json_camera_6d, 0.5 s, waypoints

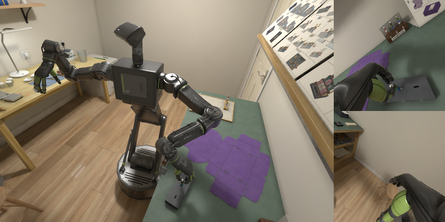R -665 -140 939, -6 80 60, -25 57 -78, 96, tips 15 -12 123, 21 106 124, 4 106 125, -13 107 122, -28 104 102. L 78 336 795, -5 80 59, -98 -16 14, 18, tips 15 -31 124, 24 -64 126, 6 -64 126, -10 -40 66, -21 -39 60. Base. Camera 835, 6 -80 -60
{"right": {"position": [-0.665, -0.140, 0.939], "rotation": [0.966, 0.198, -0.166, -0.251, 0.571, -0.782], "gripper": 0.096, "thumb": [0.015, -0.012, 0.123], "index": [0.021, 0.106, 0.124], "middle": [0.004, 0.106, 0.125], "ring": [-0.013, 0.107, 0.122], "little": [-0.028, 0.104, 0.102]}, "left": {"position": [0.078, 0.336, 0.795], "rotation": [-0.207, 0.572, -0.793, -0.977, -0.164, 0.137], "gripper": 0.018, "thumb": [0.015, -0.031, 0.124], "index": [0.024, -0.064, 0.126], "middle": [0.006, -0.064, 0.126], "ring": [-0.010, -0.040, 0.066], "little": [-0.021, -0.039, 0.060]}, "base": [0.000, 0.000, 0.000]}

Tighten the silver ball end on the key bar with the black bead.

{"right": {"position": [-0.665, -0.140, 0.939], "rotation": [0.966, 0.199, -0.165, -0.251, 0.571, -0.782], "gripper": 0.096, "thumb": [0.015, -0.012, 0.123], "index": [0.021, 0.106, 0.124], "middle": [0.004, 0.106, 0.125], "ring": [-0.013, 0.107, 0.122], "little": [-0.028, 0.104, 0.102]}, "left": {"position": [0.078, 0.336, 0.795], "rotation": [-0.208, 0.574, -0.792, -0.977, -0.165, 0.138], "gripper": 0.000, "thumb": [0.017, -0.052, 0.118], "index": [0.022, -0.050, 0.123], "middle": [0.005, -0.052, 0.121], "ring": [-0.010, -0.040, 0.063], "little": [-0.020, -0.039, 0.057]}, "base": [0.000, 0.000, 0.000]}
